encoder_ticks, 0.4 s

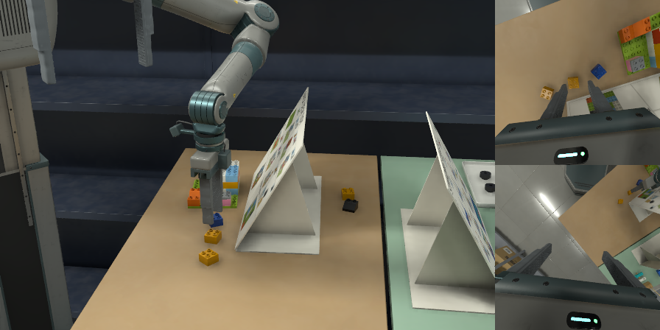R joints 110 5 -97 56 -70 97 -129, 714 -6 1375, 0 0 -100, 0 100 0, 128. L joints 30 65 -69 122 51 -74 97, 374 359 887, -1 0 -100, -62 78 0, 52. Torso joints 923. Base. Camera 1545 -322 1604, -76 51 -40, 56 83 -2
3305,2108,942,2687,1248,3151,579,128,2384,2787,1260,3437,2625,1209,3148,52,923,0,0,2048

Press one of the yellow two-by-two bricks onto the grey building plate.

3305,2108,942,2688,1249,3151,580,128,2377,2752,1251,3394,2600,1223,3119,52,924,0,0,2048
